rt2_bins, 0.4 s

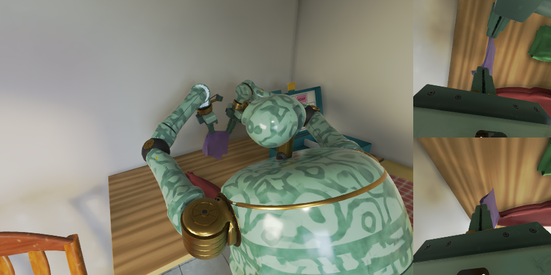R 656 -80 177, 26 29 -92, -96 -3 -28, 2. L 651 14 198, 28 -29 -92, -96 -5 -28, 3. Base. Camera -156 337 544, 86 -32 -40, -37 -92 -8

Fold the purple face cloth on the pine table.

0 105 140 122 154 146 135 255 105 137 134 133 145 128 255 128 128 128
